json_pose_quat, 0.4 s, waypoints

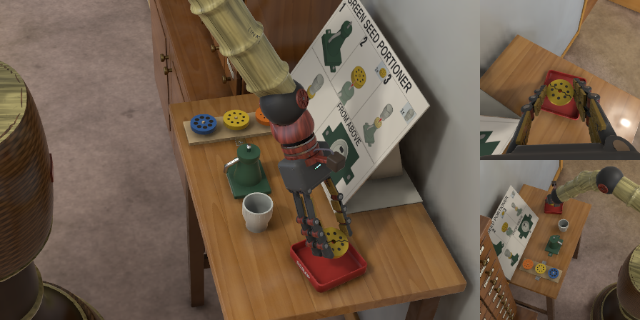R 705 -282 73, 29 -42 -86, -82 -57 0, 57. Camera 325 -1139 1122, 17 71 -68, 98 -20 3
{"arm": {"position": [0.705, -0.282, 0.073], "rotation": [0.123, 0.855, -0.446, 0.234], "gripper": 0.057}}

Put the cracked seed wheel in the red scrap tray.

{"arm": {"position": [0.705, -0.280, 0.074], "gripper": 0.046}}
